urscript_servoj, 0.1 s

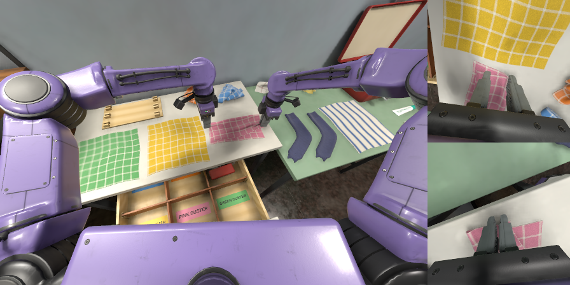R joints 133 25 22 94 -26 -61 -50, 541 -248 132, 1 0 -100, -100 -7 -1, 9. L joints 111 19 73 89 -41 -96 21, 497 19 203, 0 0 -100, 97 26 0, 30. Torso joints 691. Base. Camera 118 -2 651, 53 -2 -85, -3 -100 0
servoj([2.3255, 0.4295, 0.3759, 1.6365, -0.4565, -1.0613, -0.8798]) # right
rq_move(230) # right
servoj([1.9296, 0.3243, 1.2724, 1.5615, -0.7157, -1.6832, 0.3602]) # left
rq_move(173) # left
set_torso([0.691])
set_base([0.000, 0.000, 0.0000])

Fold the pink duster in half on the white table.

servoj([2.3140, 0.4264, 0.3784, 1.6231, -0.4551, -1.0618, -0.8838]) # right
rq_move(238) # right
servoj([1.9289, 0.3225, 1.2725, 1.5579, -0.7146, -1.6844, 0.3588]) # left
set_base([0.000, 0.000, -0.0004])
